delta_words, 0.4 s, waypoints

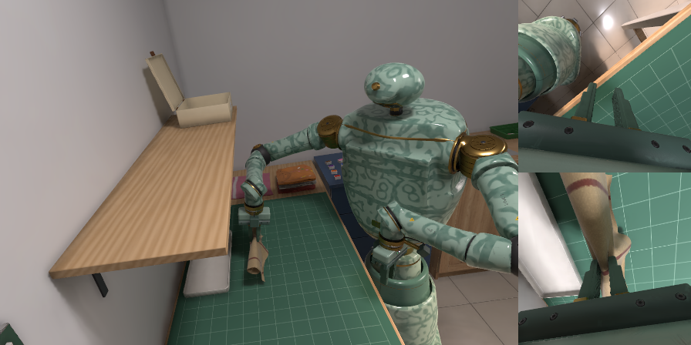R -114 711 931, -13 99 -1, 99 13 3, 13. L 288 735 703, -5 100 -4, -77 -6 -64, 26. Base. Camera 1606, -6 43 90, 99 13 0

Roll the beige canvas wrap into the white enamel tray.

R left 104 away 6 ccw 1 tipleft 6 close 3 L right 0 B500500500
